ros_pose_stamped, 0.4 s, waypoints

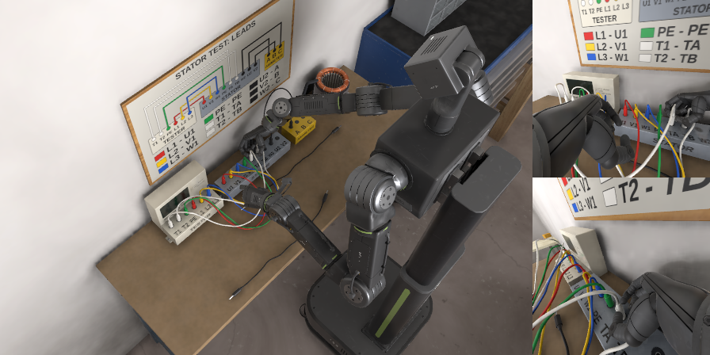R 545 145 913, -45 59 -68, 86 49 -14, 7, tips 14 25 90, 15 53 91, 6 36 60, -8 34 54, -18 33 48. L 428 243 965, 45 -49 -75, -81 -58 -10, 8, tips 15 -24 91, 15 -54 91, 6 -37 62, -8 -34 55, -18 -33 50. Base. Camera -181 824 2383, 37 -38 -85, -72 -70 1
right_pose: {position: {x: 0.5450, y: 0.1455, z: 0.9129}, orientation: {x: -0.482, y: -0.778, z: -0.144, w: 0.376}}
right_gripper: {position: 0.0066}
right_thumb: {thumb_x: 0.0143, thumb_y: 0.0252, thumb_z: 0.0902}
right_index: {index_x: 0.0148, index_y: 0.0528, index_z: 0.0911}
right_middle: {middle_x: 0.0057, middle_y: 0.0361, middle_z: 0.0605}
right_ring: {ring_x: -0.0084, ring_y: 0.0341, ring_z: 0.0536}
right_little: {little_x: -0.0177, little_y: 0.0330, little_z: 0.0482}
left_pose: {position: {x: 0.4276, y: 0.2430, z: 0.9652}, orientation: {x: 0.825, y: -0.440, z: 0.334, w: 0.119}}
left_gripper: {position: 0.0083}
left_thumb: {thumb_x: 0.0147, thumb_y: -0.0244, thumb_z: 0.0907}
left_index: {index_x: 0.0148, index_y: -0.0539, index_z: 0.0913}
left_middle: {middle_x: 0.0056, middle_y: -0.0366, middle_z: 0.0620}
left_ring: {ring_x: -0.0082, ring_y: -0.0336, ring_z: 0.0551}
left_little: {little_x: -0.0177, little_y: -0.0326, little_z: 0.0497}
base: {forward: 0.0000, left: 0.0000, turn_left: 0.000}

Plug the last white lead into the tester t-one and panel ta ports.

right_pose: {position: {x: 0.5513, y: 0.1322, z: 0.9658}, orientation: {x: -0.478, y: -0.794, z: -0.156, w: 0.341}}
right_gripper: {position: 0.0099}
right_thumb: {thumb_x: 0.0153, thumb_y: 0.0235, thumb_z: 0.0907}
right_index: {index_x: 0.0150, index_y: 0.0544, index_z: 0.0912}
right_middle: {middle_x: 0.0052, middle_y: 0.0367, middle_z: 0.0620}
right_ring: {ring_x: -0.0084, ring_y: 0.0341, ring_z: 0.0554}
right_little: {little_x: -0.0173, little_y: 0.0328, little_z: 0.0498}
left_pose: {position: {x: 0.4246, y: 0.2426, z: 0.9719}, orientation: {x: 0.813, y: -0.487, z: 0.312, w: 0.068}}
left_gripper: {position: 0.0080}
left_thumb: {thumb_x: 0.0145, thumb_y: -0.0243, thumb_z: 0.0907}
left_middle: {middle_x: 0.0056, middle_y: -0.0366, middle_z: 0.0621}
left_little: {little_x: -0.0174, little_y: -0.0326, little_z: 0.0498}
